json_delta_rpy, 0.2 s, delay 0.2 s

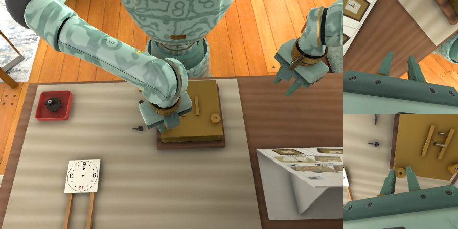R 559 -40 114, 0 0 -100, -40 92 0, 26. L 458 282 132, 1 -1 -100, -86 -51 0, 36. Base. Camera 818 -17 706, -44 -2 -90, 2 100 -3

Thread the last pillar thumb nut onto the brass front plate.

{"right": {"position": {"x": -0.1, "y": 0.0, "z": -3.5}, "grip": 0.00}}
